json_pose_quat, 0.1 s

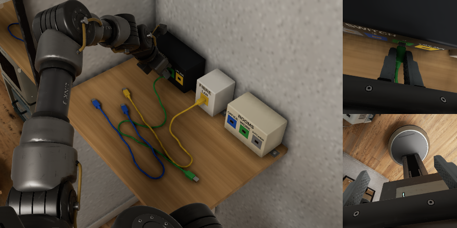R 312 50 364, 0 0 -100, 0 -100 0, 110. L 288 894 58, 39 31 -87, 63 -78 0, 14. Camera 275 -160 1002, 2 68 -73, 100 -2 2
{"right": {"position": [0.312, 0.050, 0.364], "rotation": [0.000, -1.000, 0.000, 0.000], "gripper": 0.110}, "left": {"position": [0.288, 0.894, 0.058], "rotation": [0.087, -0.911, -0.321, -0.244], "gripper": 0.014}}

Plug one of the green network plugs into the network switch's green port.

{"right": {"position": [0.313, 0.051, 0.364]}, "left": {"position": [0.297, 0.903, 0.056], "rotation": [0.091, -0.908, -0.320, -0.256], "gripper": 0.000}}
